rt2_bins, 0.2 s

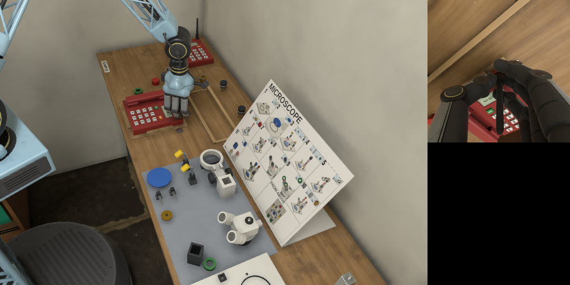R 663 -53 66, 1 0 -100, -88 -48 -1, 8, tips 0 -15 176, 30 0 174, 0 16 179, -30 0 174. Base. Camera 21 -802 933, 51 46 -72, 70 -71 5

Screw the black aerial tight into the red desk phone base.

0 128 128 128 128 129 108 255 128 128 128 128 128 128 128 128 128 128 128 128 128 128 128
